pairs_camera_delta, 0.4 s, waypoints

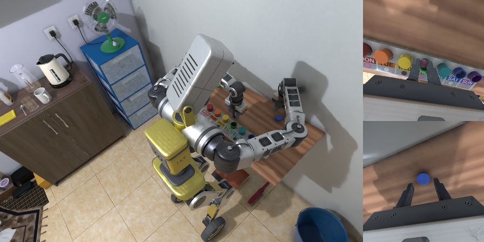R 540 -44 1206, 15 62 77, 53 61 -58, 51. L 297 -25 1219, 15 61 78, 67 52 -54, 19. Base. Camera 1047, -15 -61 -78

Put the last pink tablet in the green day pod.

R: position x=+0 y=+0 z=+1 rotation rx=+0.2 ry=+0.3 rz=-0.1 | L: position x=-6 y=+34 z=+4 rotation rx=-0.3 ry=+0.0 rz=+0.1 grip=-2 | base forward=+0 left=+0 turn_left=+0.0
